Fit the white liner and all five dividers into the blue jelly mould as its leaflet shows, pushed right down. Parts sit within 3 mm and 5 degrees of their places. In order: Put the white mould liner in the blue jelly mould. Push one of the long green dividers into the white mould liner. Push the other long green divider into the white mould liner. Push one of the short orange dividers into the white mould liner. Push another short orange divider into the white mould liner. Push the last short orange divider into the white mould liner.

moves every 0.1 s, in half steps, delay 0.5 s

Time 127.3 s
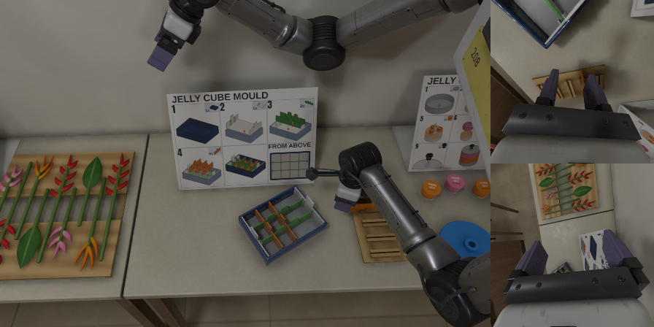C554 R451625416440579484497517598094e547633435 L567713372500600500533500594043e597664297

L534512508500484500500
L519516502500492500500
L507514500
L501508498
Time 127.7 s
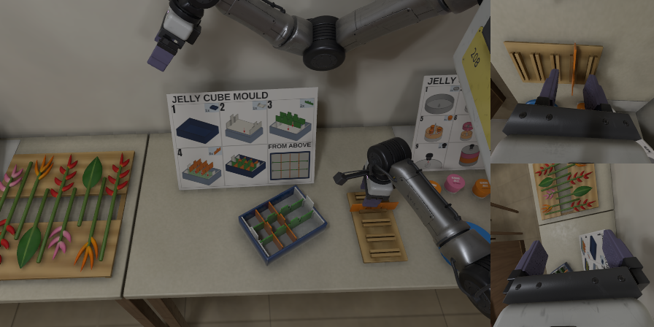C554 R451625416440579484497517598094e547633435 L584713375500600500506500600043e613662300

hold
hold
hold
L499518502500500500477
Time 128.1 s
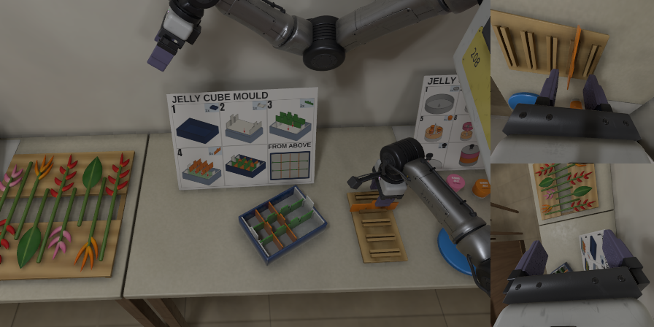C554 R451625416440579484497517598094e547633435 L591716377500600500496500600043e620661301

L499534502
L500536500
L500530500500498500461
L500520500
L499508502
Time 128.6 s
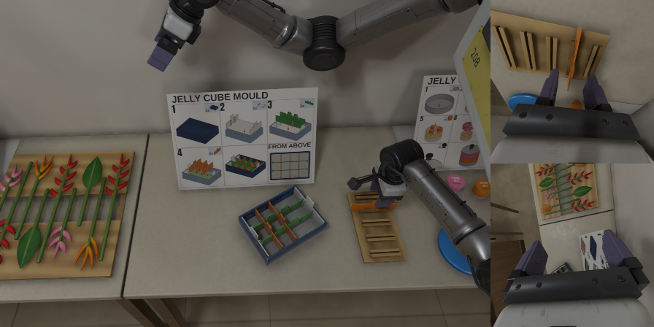C554 R451625416440579484497517599094e547633435 L591716377500600500496500600043e620661301

hold
hold
hold
L500474500
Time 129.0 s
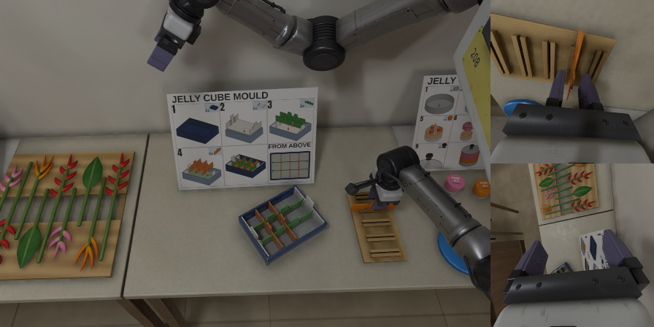C554 R451625416440579484497517599094e547633435 L591723377500600500495500600021e619661302

L498446499
L497430498500504500500e503500492
L491426498500506500500e496502495
L477440497497512500500
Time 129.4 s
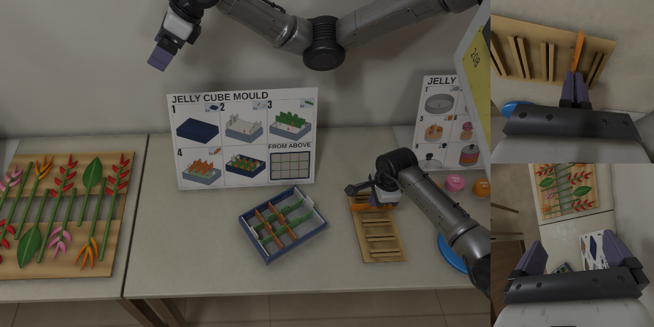C554 R451625416440579484497517599094e547633435 L590725377500600500495500600002e619661302

L462462497497520500500
L448482496500528500500
L436494492500532500500
L432500491500536500500
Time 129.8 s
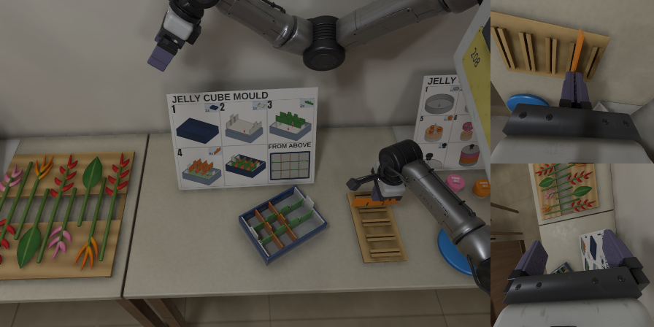C554 R451625416440579484497517598094e547633435 L590715377500600501496499600002e620661301

L432500494500536500500
L432500494500536500500
L432500494500536500500
L432498494500536500500
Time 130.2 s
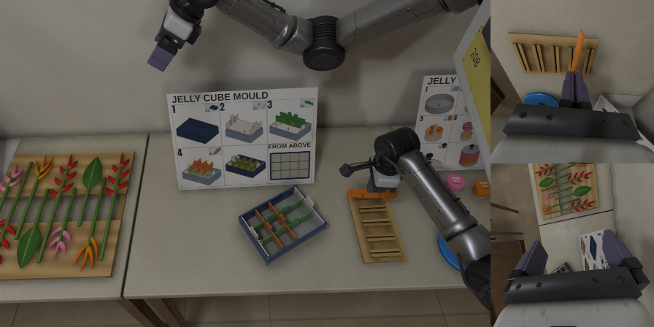C554 R451625416440579484497517599094e547633435 L583705376500600500510500599002e614662301

L432498494500536500500e426498492
L433500492500536500500
L432500491500536500500
L432500494500536500500
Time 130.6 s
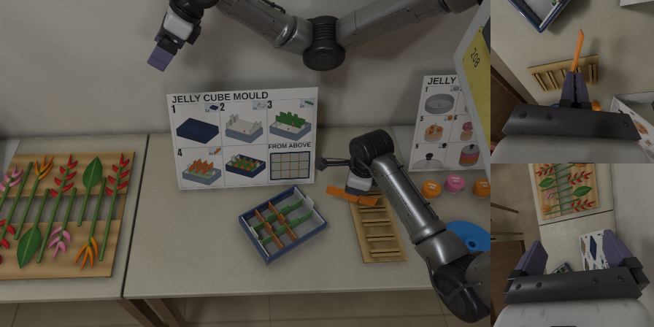C554 R451625416440578484497517599094e547633435 L568705374500600500537500593002e600664299

L435500493500534500500
L442500494500530500500
L451504495500526500500
L465512496500520500500
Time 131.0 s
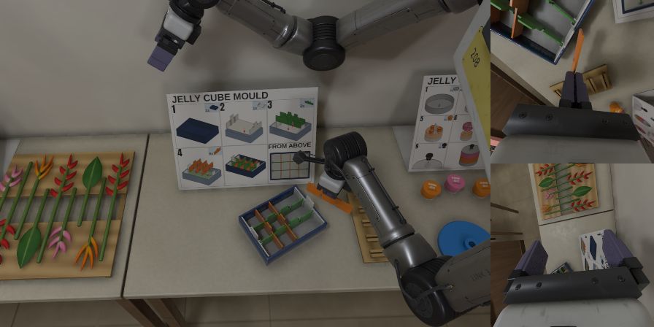C554 R451625416440578485497517599094e547633435 L553705373500600500561500579002e584664298

L478518496500512500500
L491516498
L497510500
hold
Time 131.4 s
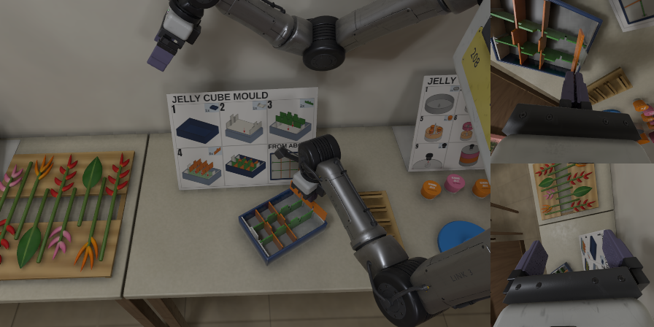C554 R451625416440578484497517599094e547633435 L539705371500600500579500561002e571661296

L500502500
hold
hold
L500514500
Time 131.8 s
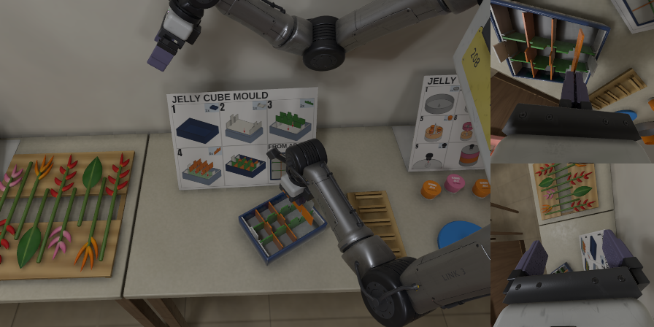C554 R451625416440578484497517599094e547633435 L533708371500600500585500553002e566660296

L501526498
L503526500
L502522501
L500520500
L500518500
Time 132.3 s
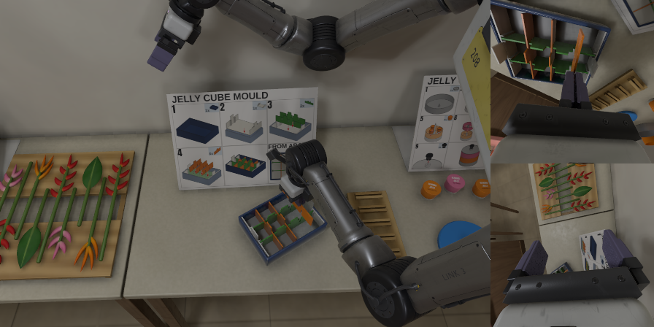C554 R451625416440579484497517598094e547633435 L533709371500600500585500553002e566660296

L500516500
L500518500
L500518500
L500516500
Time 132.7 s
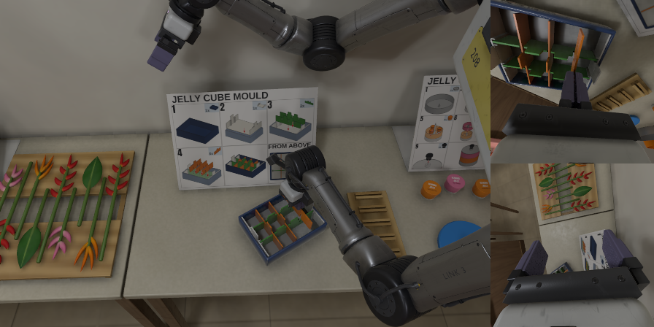C554 R451625416440579484497517599094e547633435 L533715371500600500585500553002e567660297

L500518500
L500522500
L501522498
L501516498
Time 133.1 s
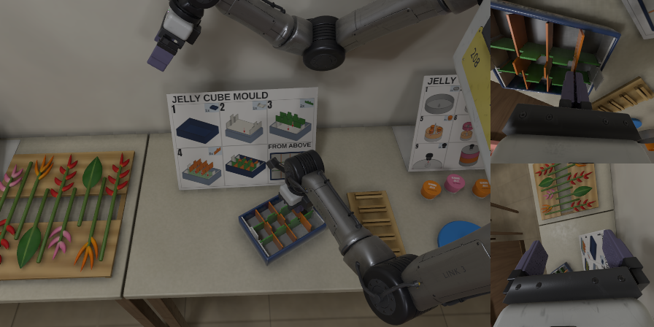C554 R451625416440579484497517599094e547633435 L533719371500600500585500553002e567660298

hold
L498502499
hold
hold
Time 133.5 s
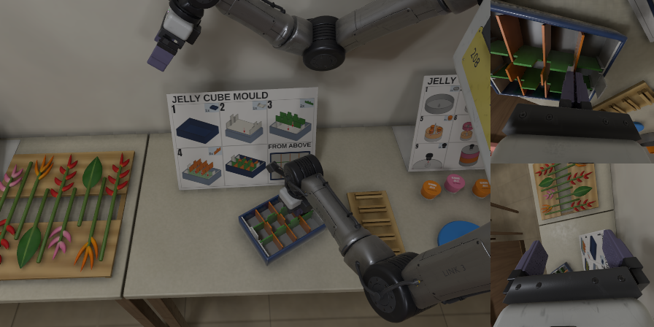C554 R451625416440579484497517599094e547633435 L533723371500600500585500553002e568660299

L500502500500500500513
hold
hold
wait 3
L498484499500500500515
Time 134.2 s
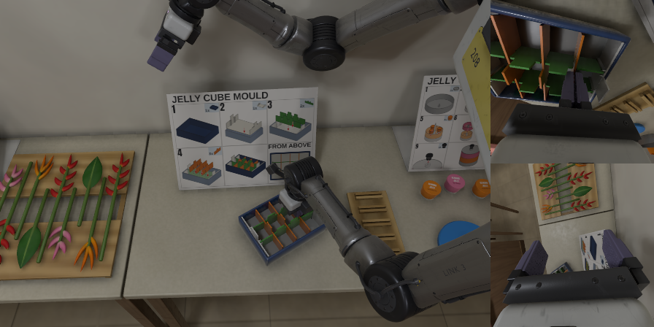C554 R451625416440578484497517598094e547633435 L533725371500600500585500553002e568660299

L498456499
L504434491
L513420477
L524422455500500500540
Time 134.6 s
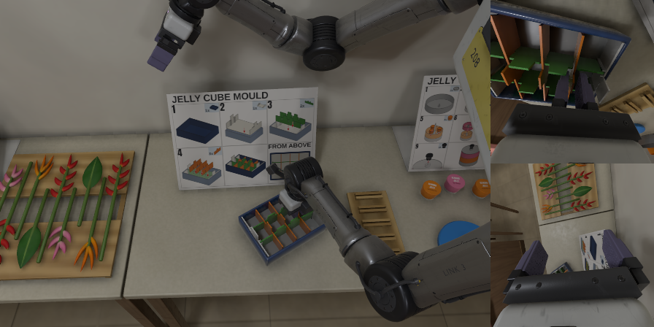C554 R451625416440579484497517598094e547633435 L533725371500600500585500553015e568660299

L535436434500500500540
L540452427498500499540e520498425
L536464437498500499540
L524474455500500500538
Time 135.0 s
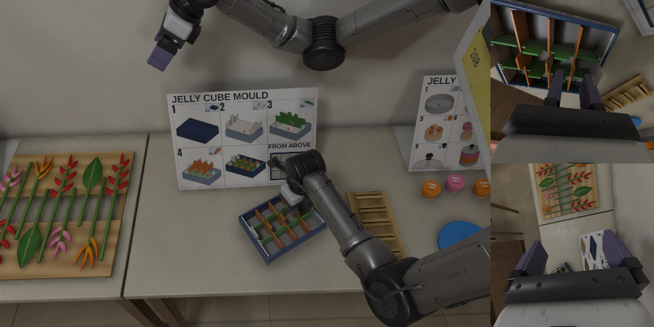C554 R451625416440578484497517599094e547633435 L534714369500600500585500553030e568661296

L514486475
L506494489
hold
hold
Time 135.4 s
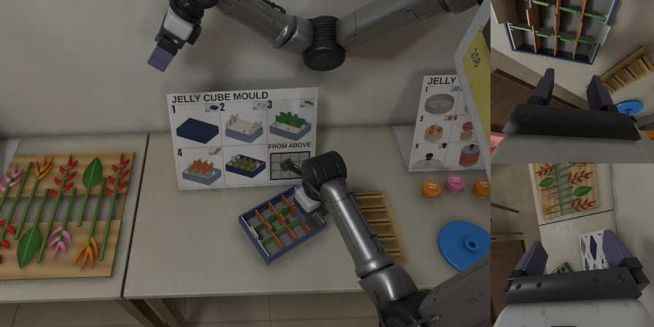C554 R451625416440579484497517598094e547633435 L541701356500600500585500553061e572661282

hold
hold
hold
L501500498
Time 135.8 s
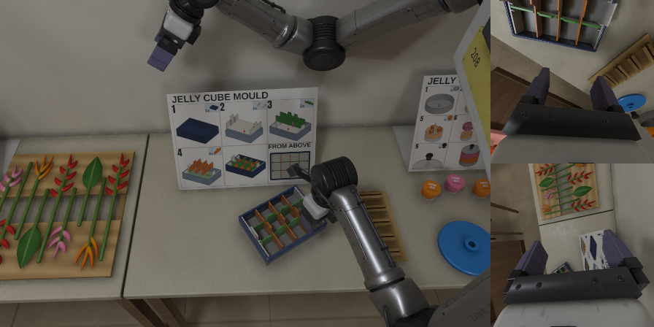C554 R451625416440579484497517598094e547633435 L544698351500600501585500553070e574660275

hold
hold
hold
hold
hold
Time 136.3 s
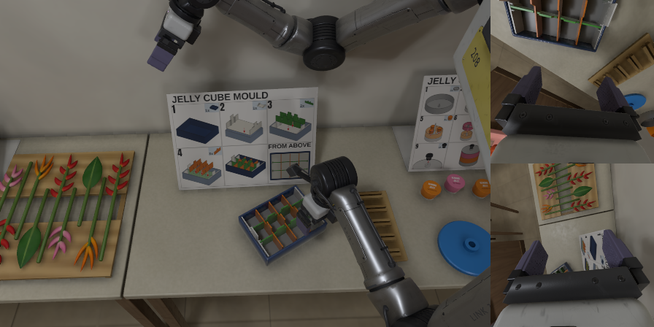C554 R451625416440579484497517599094e547633435 L544698351500600500585500553094e574660275

hold
hold
hold
hold
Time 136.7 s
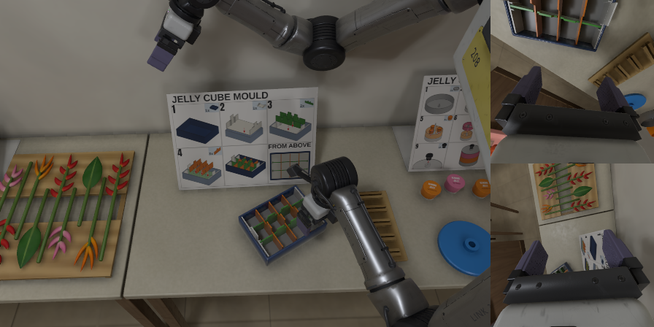C554 R451625416440579484497517599094e547633435 L544698351500600500585500553094e574660275

hold
hold
hold
hold
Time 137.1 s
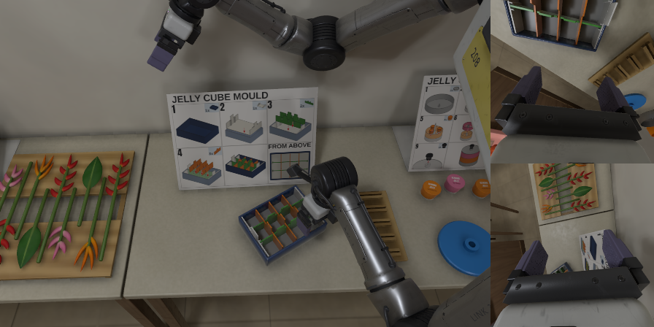C554 R451625416440579484497517599094e547633435 L544698351500600500585500553094e574660275

done
